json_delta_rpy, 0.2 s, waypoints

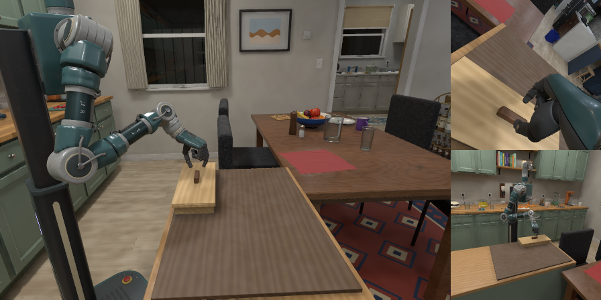R 334 -256 119, 0 -3 -100, 74 -67 3, 21, tips 16 21 124, 16 70 125, 7 44 66, -10 41 58, -22 40 53. Base. Camera -205 -971 492, 65 68 -34, 72 -70 -2

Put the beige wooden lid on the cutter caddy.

{"arm": {"position": {"x": 22.3, "y": 6.3, "z": 37.3}, "rotation": {"roll": 0.0, "pitch": 0.1, "yaw": 0.0}, "grip": 0.42, "thumb": {"thumb_x": -1.0, "thumb_y": -12.5, "thumb_z": 0.5}, "index": {"index_x": -1.0, "index_y": 14.5, "index_z": 0.1}, "middle": {"middle_x": -0.5, "middle_y": -0.4, "middle_z": 6.3}, "ring": {"ring_x": -0.1, "ring_y": 0.2, "ring_z": 3.6}, "little": {"little_x": 0.2, "little_y": 0.0, "little_z": 1.7}}}
